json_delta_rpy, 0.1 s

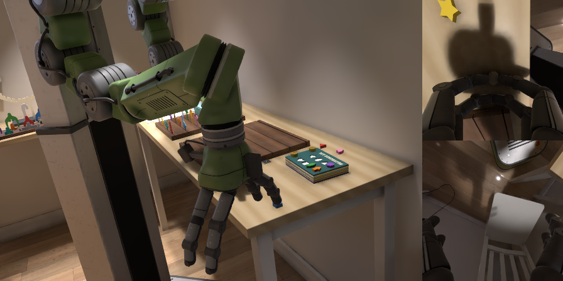R 415 -368 120, 0 0 -100, 29 96 0, 126, tips 19 -94 133, 18 94 134, -18 95 134, -18 -94 134. L 252 54 -14, -5 9 -100, -88 -48 0, 11, tips 18 15 130, 18 -13 130, -18 -6 130, -18 6 130. Base. Camera 593 -839 454, -36 87 -34, 93 33 -16

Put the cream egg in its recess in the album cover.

{"left": {"grip": 0.00, "thumb": {"thumb_x": 0.0, "thumb_y": 3.0, "thumb_z": -0.2}, "index": {"index_x": 0.0, "index_y": -1.2, "index_z": -0.4}, "middle": {"middle_x": 0.0, "middle_y": 0.4, "middle_z": -1.0}, "ring": {"ring_x": 0.0, "ring_y": -1.4, "ring_z": -1.0}}}
